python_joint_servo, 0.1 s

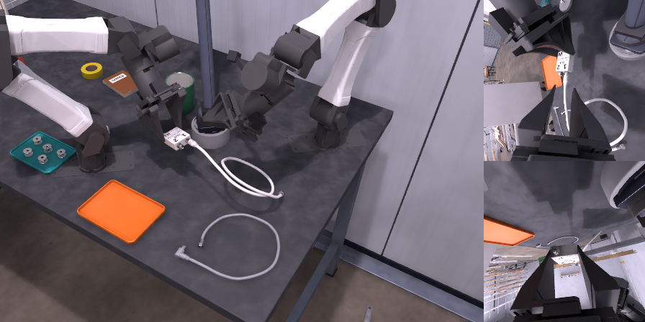R joints 105 -35 137 59 132 68, 96 -104 108, 59 40 -70, -51 86 7, 44. L joints 55 -21 127 35 64 75, 141 -10 175, -3 -72 -69, -21 68 -70, 31. Camera 954 -91 844, -70 13 -70, 16 99 2
right.servo_j([1.829, -0.603, 2.391, 1.024, 2.312, 1.194])
right.gripper.move(0.044)
left.servo_j([0.952, -0.372, 2.216, 0.610, 1.113, 1.314])
left.gripper.move(0.031)

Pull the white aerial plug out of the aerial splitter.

right.gripper.move(0.034)
left.servo_j([0.952, -0.372, 2.219, 0.606, 1.113, 1.314])
